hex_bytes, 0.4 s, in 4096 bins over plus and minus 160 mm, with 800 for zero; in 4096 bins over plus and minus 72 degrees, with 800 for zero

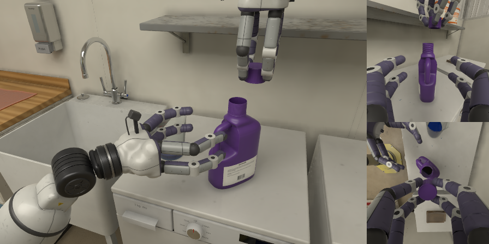R 188 220 669, 0 100 0, 36 0 93, 27, tips 30 -27 234, 29 26 234, -29 19 233, -29 -19 233. L 39 382 622, 88 0 48, 48 0 -88, 138, tips 29 82 235, 29 -82 235, -29 -82 235, -29 82 235. Camera 597, -1 49 87, 100 2 0

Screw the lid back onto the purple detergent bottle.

800800800800800800F0D800800800800800800800800800800800800800800800800800800512800800800800800800800800800800800800
